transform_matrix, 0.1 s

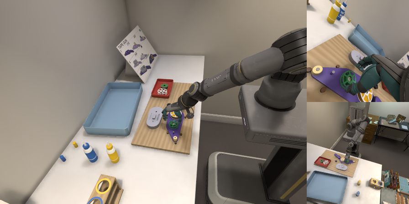R 478 105 65, 1 -1 -100, 99 -17 1, 56, tips 13 4 104, 18 73 105, 3 73 105. Base. Camera 372 649 662, 25 -72 -65, -96 -25 -9
matrix: 0.170 0.985 0.010 0.478 0.985 -0.170 -0.005 0.105 -0.003 0.011 -1.000 0.065; gripper: 0.056; thumb: 0.013 0.004 0.104; index: 0.018 0.073 0.105; middle: 0.003 0.073 0.105
base: 0.000 0.000 0.000

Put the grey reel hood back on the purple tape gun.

matrix: 0.093 0.996 0.005 0.517 0.996 -0.093 0.001 0.094 0.001 0.005 -1.000 0.077; thumb: 0.013 0.005 0.104
